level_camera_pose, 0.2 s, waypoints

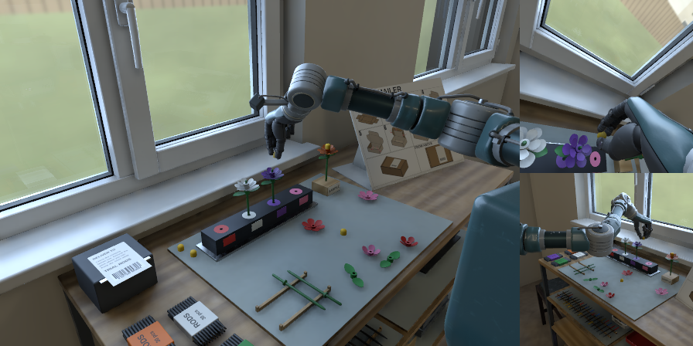R 32 345 865, -4 99 11, -36 -11 93, 7, tips 15 35 125, 24 56 126, 6 58 126, -10 41 62, -21 40 55. Base. Camera 1329, -1 42 91, 100 3 0
R508586466496599511464489593007t500500500i500500500m500500500r500500500l500500500 B500500500

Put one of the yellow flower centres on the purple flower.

R506587460495599510459489590000t500507498i499497499m500497499
